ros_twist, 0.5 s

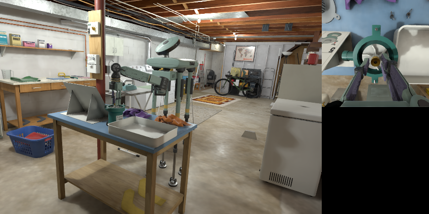R 790 -21 166, 0 0 -100, 0 100 0, 32. Base. Camera 1850 999 478, -83 -50 -22, -53 85 5

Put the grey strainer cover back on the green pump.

twist: {linear: {x: -0.001, y: -0.001, z: 0.018}, angular: {x: 0.00, y: 0.00, z: 0.00}}
gripper: {position: 0.037}
cmd_vel: {linear: {x: 0.000, y: 0.000}, angular: {z: 0.000}}
